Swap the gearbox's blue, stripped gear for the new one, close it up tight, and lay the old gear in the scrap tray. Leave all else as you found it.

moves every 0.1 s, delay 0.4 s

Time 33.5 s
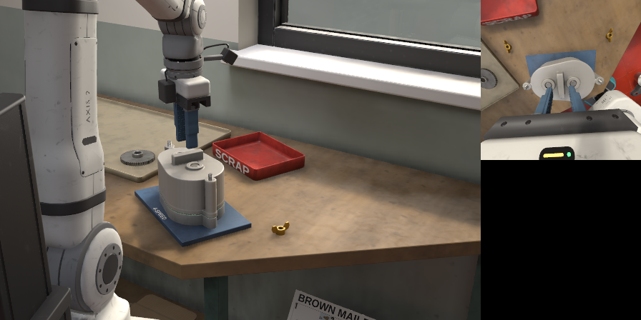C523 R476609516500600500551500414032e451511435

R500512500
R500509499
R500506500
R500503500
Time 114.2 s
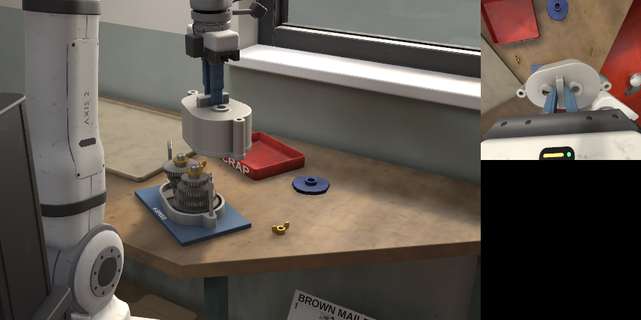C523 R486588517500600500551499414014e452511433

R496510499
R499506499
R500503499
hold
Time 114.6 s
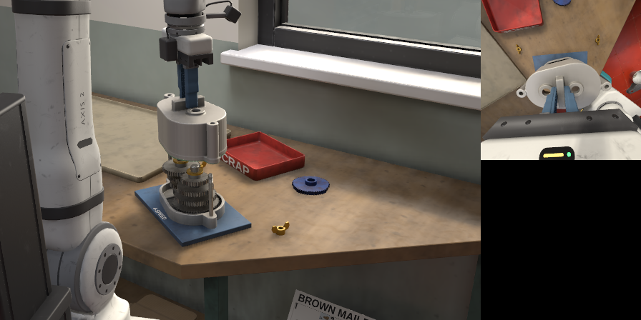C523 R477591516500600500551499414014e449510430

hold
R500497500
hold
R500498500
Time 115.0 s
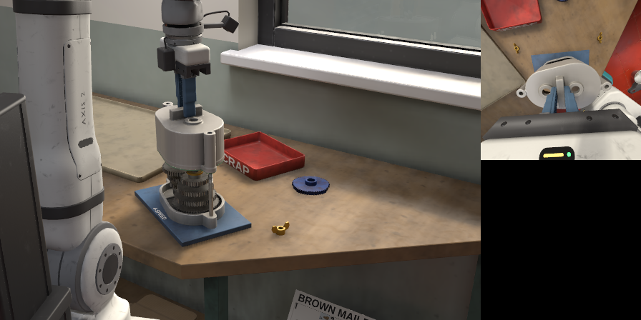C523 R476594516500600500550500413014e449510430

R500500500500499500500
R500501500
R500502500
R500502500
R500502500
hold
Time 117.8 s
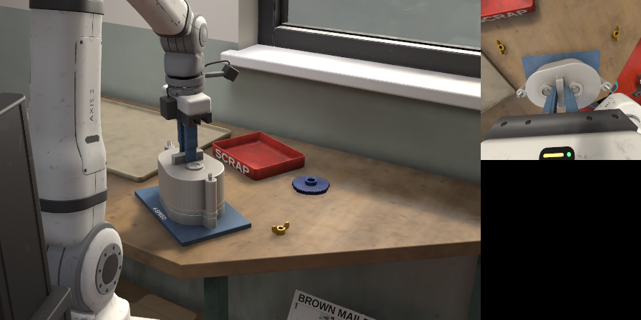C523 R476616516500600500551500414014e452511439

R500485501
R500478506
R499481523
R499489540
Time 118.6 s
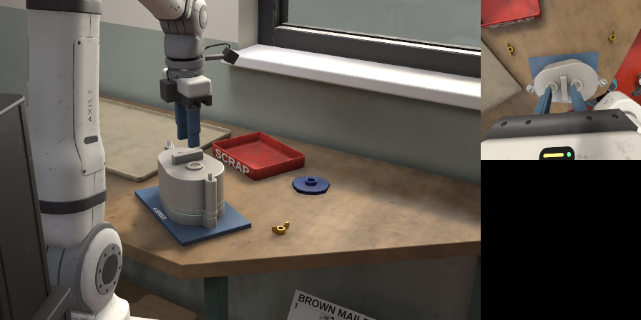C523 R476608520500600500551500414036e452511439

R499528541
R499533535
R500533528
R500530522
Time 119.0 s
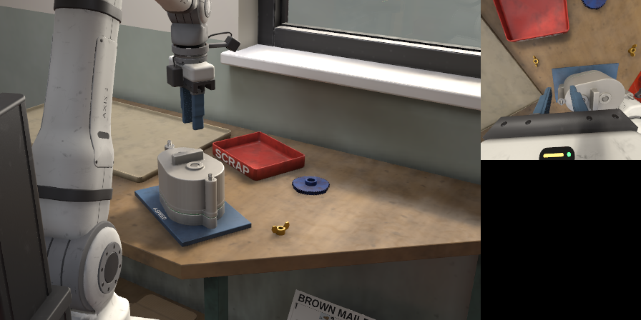C523 R477610543500600499551499414036e456518459

R500525515
R500522509
R500517504
R500512501
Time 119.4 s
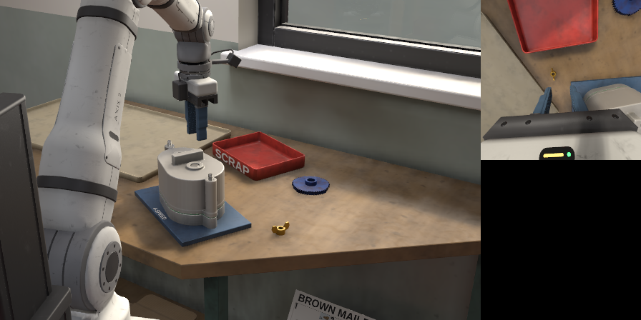C523 R477623559500600499551499414036e458527475

hold
hold
hold
R500500500
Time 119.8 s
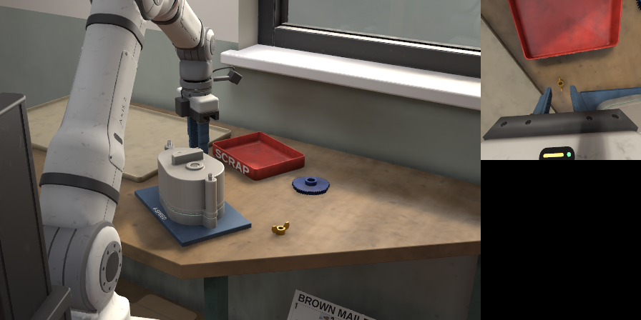C523 R477633563500600499551499414036e459532482

R500502500500500500492
R500508500
R500515500
R500517500
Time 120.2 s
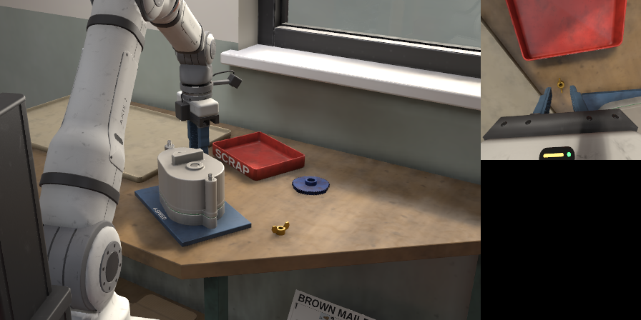C523 R477634563500600500551499414036e460532482

R500515500
R500511500
R501507500
R500504500
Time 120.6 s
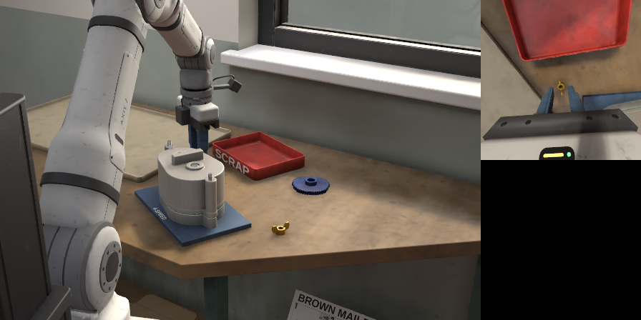C523 R477638563500600500551499414028e460533484

R500501500
hold
hold
hold
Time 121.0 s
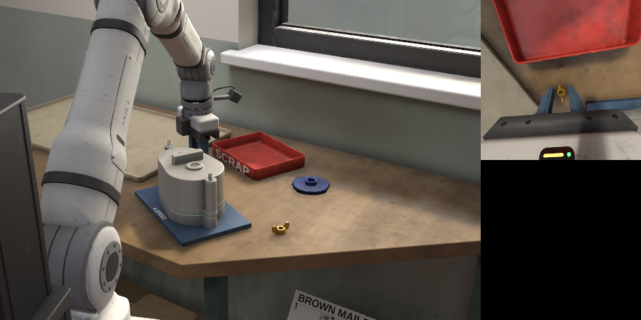C523 R477643563500600499551499414028e460535486

R500500500500500500472
hold
hold
hold
hold
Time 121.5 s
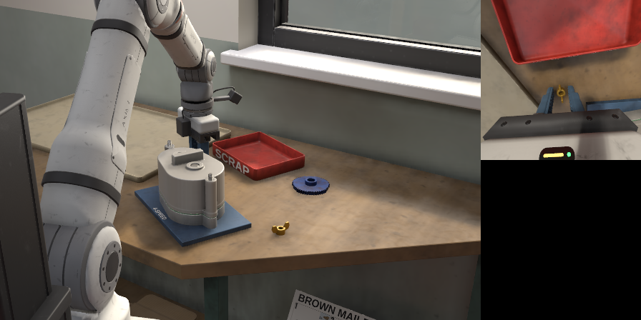C523 R477643563500600499551499414028e460535486

hold
R500487498
R499473496
R496463489
R493462482
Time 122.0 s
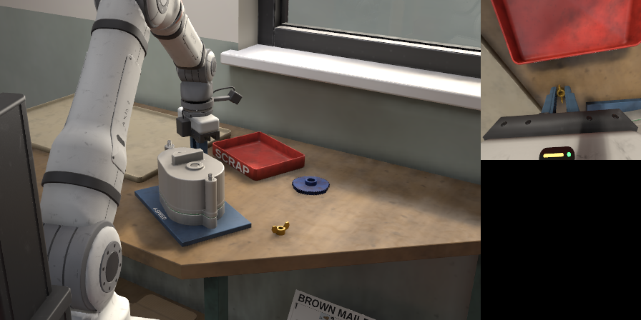C523 R477643563500600499551499414016e460535486

R492463478
R492465477
R492468478
R492470478
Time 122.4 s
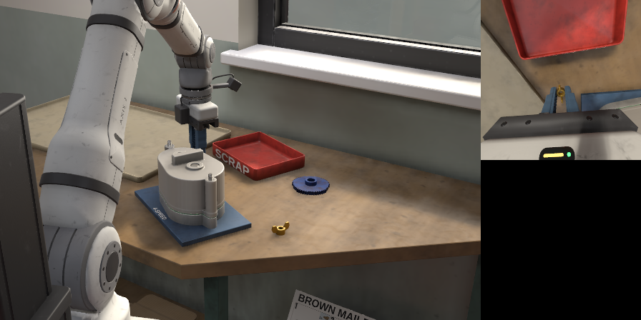C523 R476634561500600500551500414016e459531481

R492474479
R492478479
R492484478
R492489478
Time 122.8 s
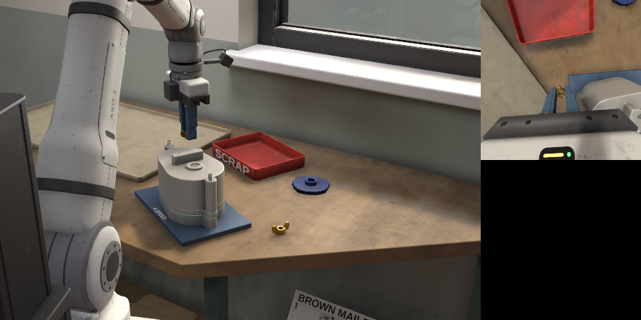C523 R473618552500600500551500414016e456522468

R493497479
R494504482
R495510488
R497513493
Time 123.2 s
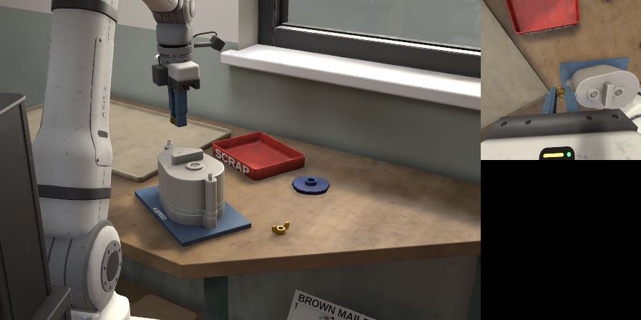C523 R469609543500600500551500414016e453517457

R499513497
R500512499
R500509501
R500506500
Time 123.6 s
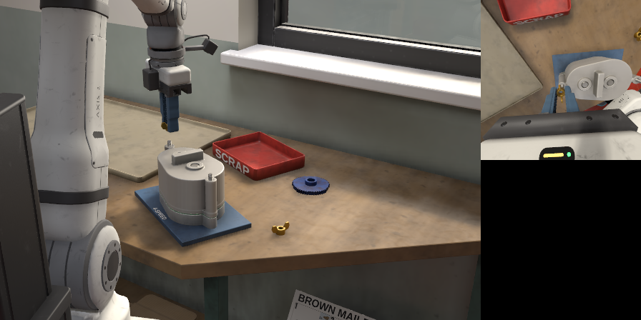C523 R465610535500600500551499414016e451514451

R500504500
hold
hold
R500500500
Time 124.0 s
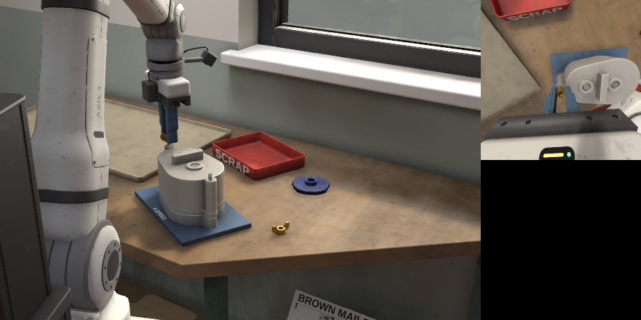C523 R465615534500600499551499414016e451515452

hold
hold
hold
R500500500500500500529
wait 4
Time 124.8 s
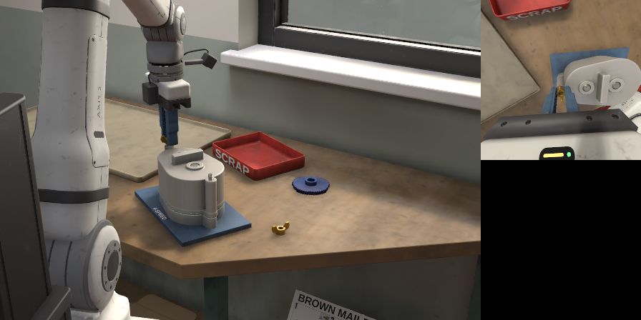C523 R465616534500600500551499414016e451515452

hold
R496500500
R486500499
R479501501
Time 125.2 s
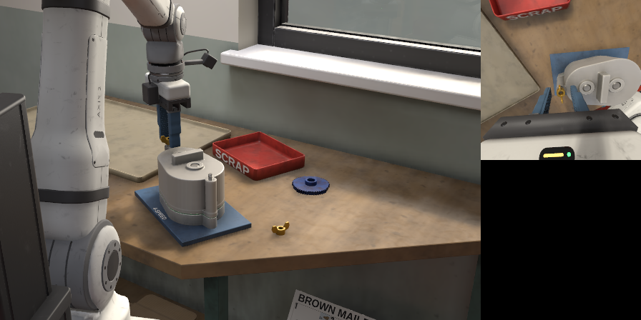C523 R465616534500600500551499414042e451515452

R479500507
R484500514
R491500518
R499500520
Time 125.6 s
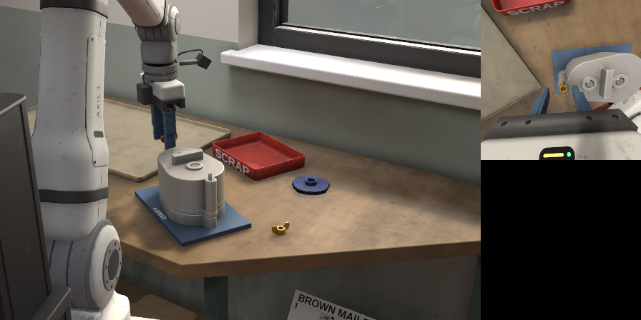C523 R461616534500600500551499414045e451515452

R508500517
R516500512
R520500509
R520500504
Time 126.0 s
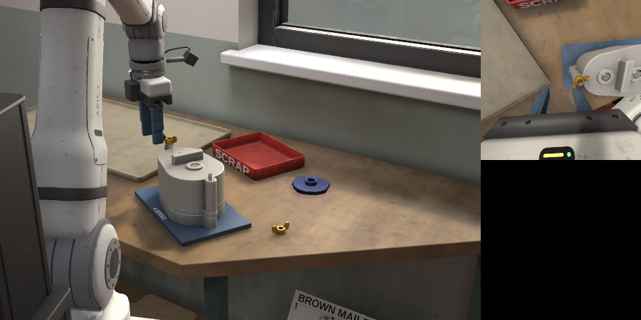C523 R456616541501600499551499414045e449516456

R518500493
R513500484
R505500480
R497500480
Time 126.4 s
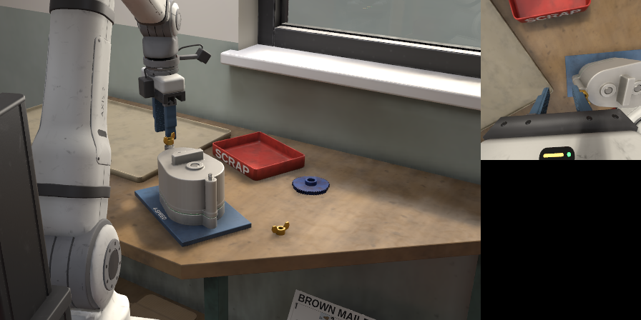C523 R463616545500600499550499414044e451518461

R489499483
R484499488
R480500493
R480500500
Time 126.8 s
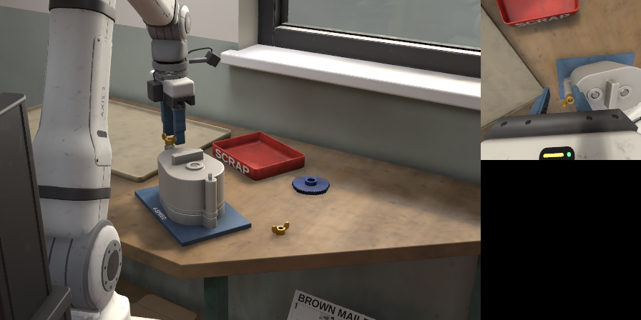C523 R466616539500600500550500414044e452517457

R483500510
R489500517
R499500520
R508500519
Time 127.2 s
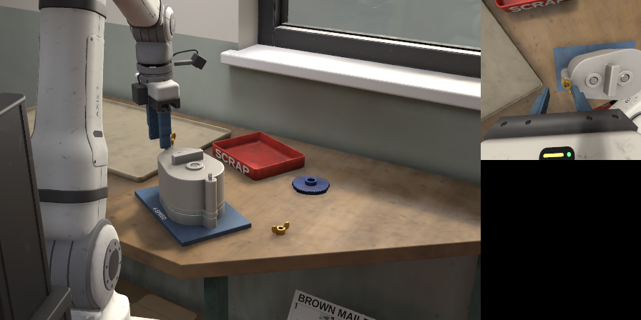C523 R459616535500600500551500414045e450515452

R514500515
R517500510
R520500504
R520500495
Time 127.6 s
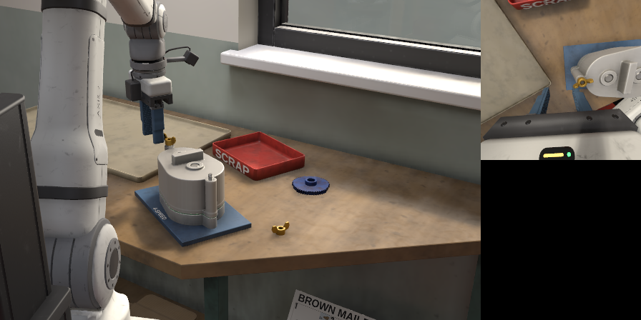C523 R457616542500600499550499414045e449517458

R516500486
R508500482
R498500481
R489499483
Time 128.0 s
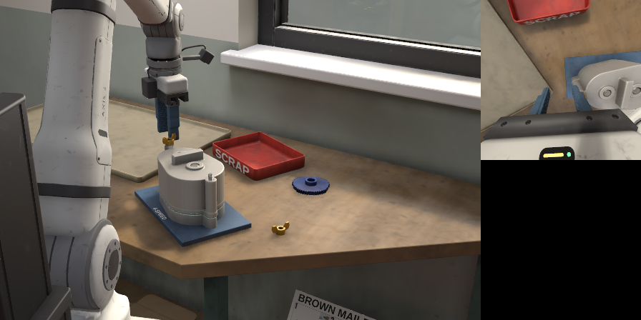C523 R464616545500600499550499414044e452518461

R484499486
R482500490
R480500499
R482500509
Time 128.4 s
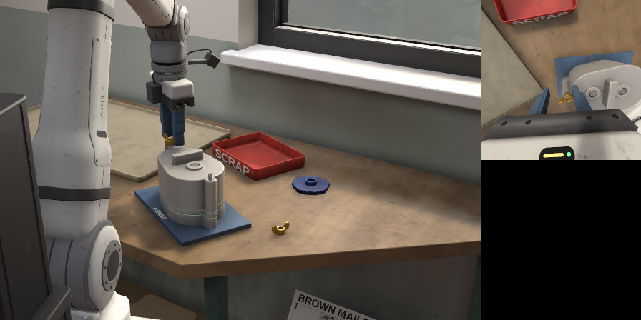C523 R466616538500600500551500414044e452516456

R487500516
R495500519
R505500519
R514500515
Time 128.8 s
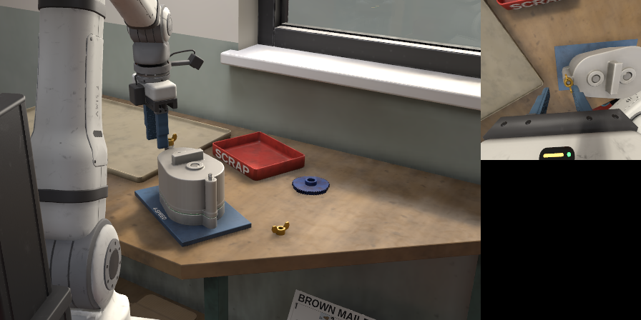C523 R458616536501600500551499414045e450515453

R518500512
R519500507
R519500497
R516499487
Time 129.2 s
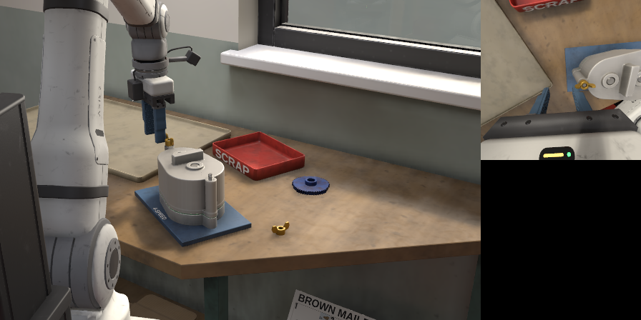C523 R458616543500600499550499414045e449517459

R510499481
R502500480
R492500482
R484500487
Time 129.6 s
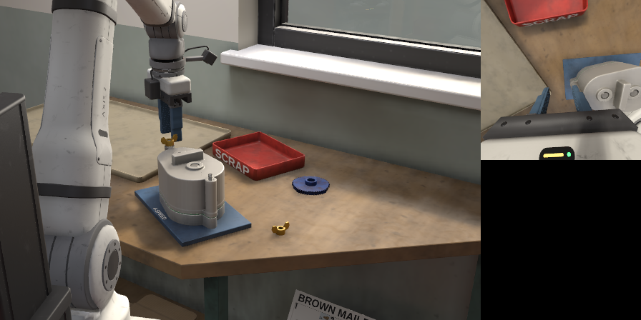C523 R466617544500600499550500414044e452518461

R481500490
R480499495500500500500
R482499506
R486500515
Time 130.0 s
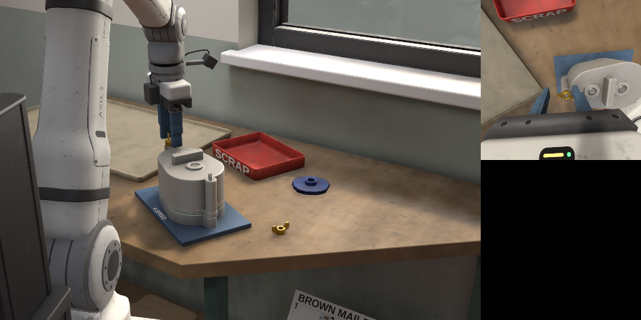C523 R465617537500600500551500414044e452516455

R494501520
R503500520
R511500516
R516500511
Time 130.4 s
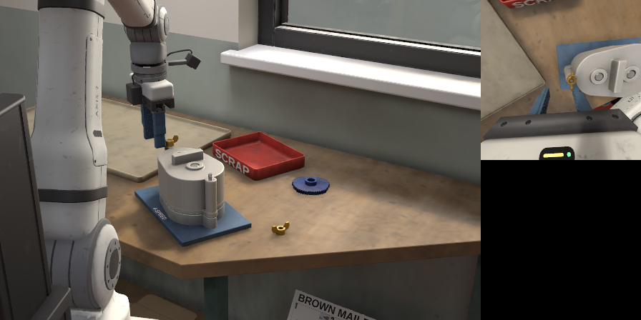C523 R457616537501600500551500414045e449515453

R520500507
R521500501
R518500491
R511500483
